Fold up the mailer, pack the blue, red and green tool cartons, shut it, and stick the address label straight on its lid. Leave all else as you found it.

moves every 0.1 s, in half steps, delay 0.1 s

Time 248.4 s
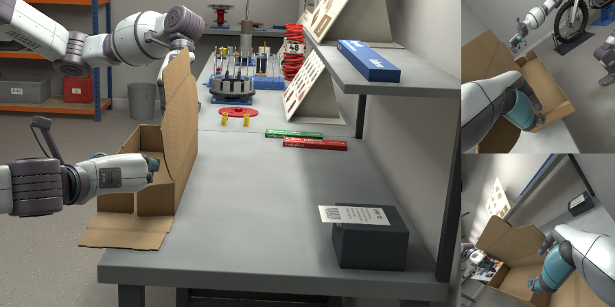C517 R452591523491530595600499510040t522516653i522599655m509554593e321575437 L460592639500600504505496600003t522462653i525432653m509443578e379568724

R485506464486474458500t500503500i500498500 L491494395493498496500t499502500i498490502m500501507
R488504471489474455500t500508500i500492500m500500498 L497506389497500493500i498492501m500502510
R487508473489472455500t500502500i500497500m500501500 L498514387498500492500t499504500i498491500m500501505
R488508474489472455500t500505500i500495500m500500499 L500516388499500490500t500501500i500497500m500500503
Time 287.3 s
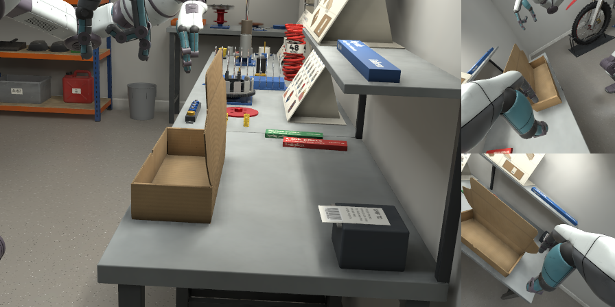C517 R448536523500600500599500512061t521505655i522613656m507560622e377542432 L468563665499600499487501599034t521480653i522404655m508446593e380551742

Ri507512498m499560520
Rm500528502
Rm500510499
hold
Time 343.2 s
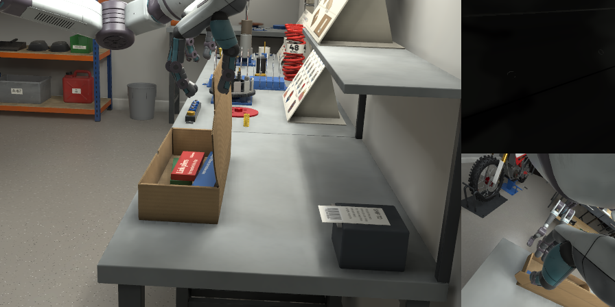C517 R489550520512599500401512508037t522529653i530587654m506587654e416498466 L478552645500600501568499574036t522470653i530414655m505413654e413541712

L529484507502552494500e528374497
L535488496504556490500e533378478
L544494487505560489500e539382458
L550500482505566489500e537392445
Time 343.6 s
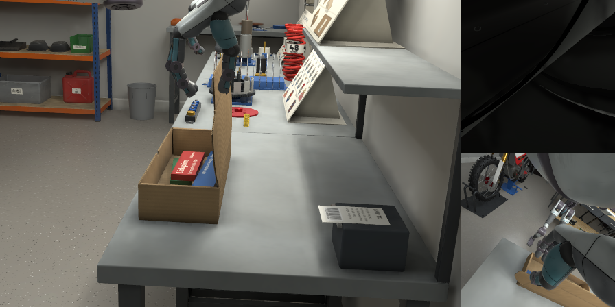C517 R489550520512599499401512508037t522529653i530587654m506587654e416498466 L485549647504600500590496543037t522471653i530413654m505413654e419514711

L553502479506572487500e536400435
L544502483505558489500e527428446
L524498489504530493500e510464473
hold
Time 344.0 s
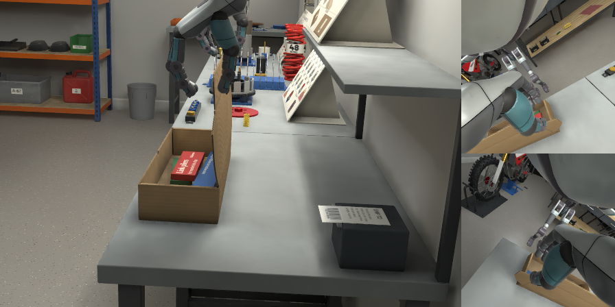C517 R489550519512599500401512508037t522529653i530587654m506587654e416498466 L495549644511599499599489498037t522471653i530413654m505413654e426494700

hold
R499498502
hold
hold
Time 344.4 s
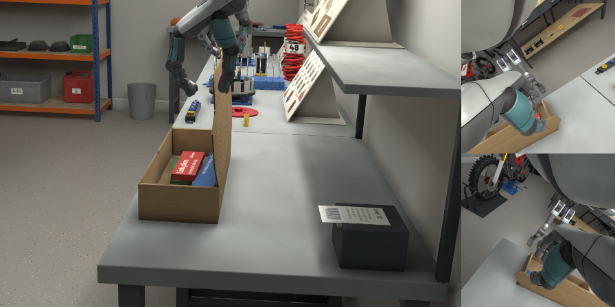C517 R489550520512599500401512508037t522529653i530587654m506587654e416498466 L496549644512599499599488494037t522471653i530413654m505413654e426493699

hold
L500502500
hold
L500502500
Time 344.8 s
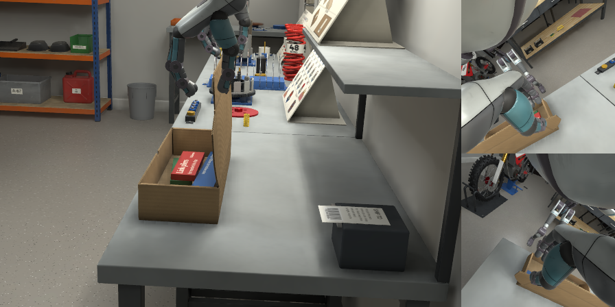C517 R489550520512599500401512508037t522529653i530587654m506587654e416498465 L496549643512599500599488494037t522471653i530413654m505413654e426494699

L500502500
hold
hold
R506530499e501490503 L504528500e500490496
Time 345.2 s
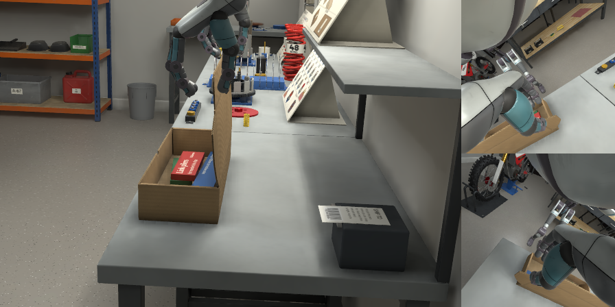C517 R489550520512599500401512508037t522529653i530587654m506587654e416498465 L496549643512599500599488494037t522471653i530413654m505413654e426494699

R512558500500502500500e504482509 L507556500e504480493
R515572498e505488510 L510570499e506490487
R515572498501502498500e506508509 L513570499e508512491
R514570497501502498500e506524506 L512570500498502499500e510526492
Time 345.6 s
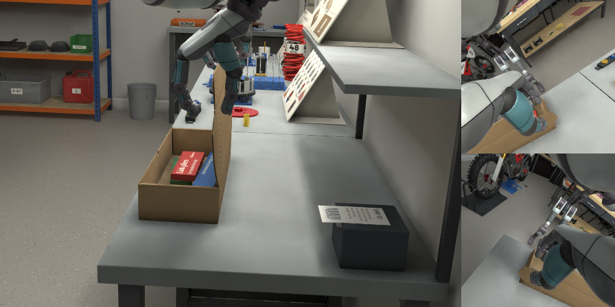C517 R491561519512599499401512509037t522529653i530587654m506587654e417496467 L497561643512599500599488494037t522471653i530413654m505413654e427492697

R511566498e507530507 L510564499e506528494
R507540497 L504540500e505518496
R503516499 L500514500500500500500
hold
